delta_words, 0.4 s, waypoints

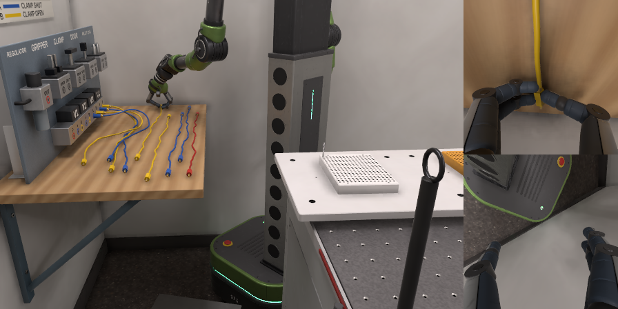R 325 723 1723, -37 92 15, -89 -40 22, 126, tips 0 -75 146, 12 74 147, -12 74 147. L -346 492 1844, -1 97 26, -100 0 -4, 3, tips 0 8 126, 12 -11 129, -12 -13 131. Base. Camera 1346, 0 37 93, 100 1 0

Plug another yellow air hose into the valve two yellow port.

R right 1 tipaway 0t500500500i500500500m500500500 L up 33 tipaway 0 close 3t500489493i500509495m500514492 B500500500
